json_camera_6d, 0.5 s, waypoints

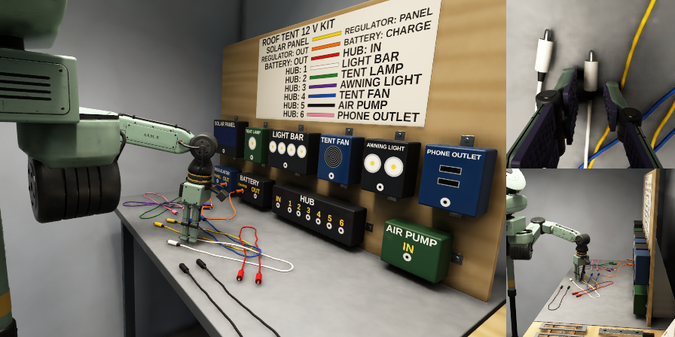R -170 179 855, -17 97 19, 21 -15 97, 24. Base. Camera 350, 5 -99 -16
{"arm": {"position": [-0.170, 0.179, 0.855], "rotation": [-0.962, -0.202, 0.181, 0.213, -0.150, 0.965], "gripper": 0.024}, "base": [0.000, 0.000, 0.000]}

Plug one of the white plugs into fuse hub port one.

{"arm": {"position": [-0.170, 0.184, 0.856], "rotation": [-0.963, -0.199, 0.183, 0.214, -0.150, 0.965], "gripper": 0.000}, "base": [0.000, 0.000, 0.000]}
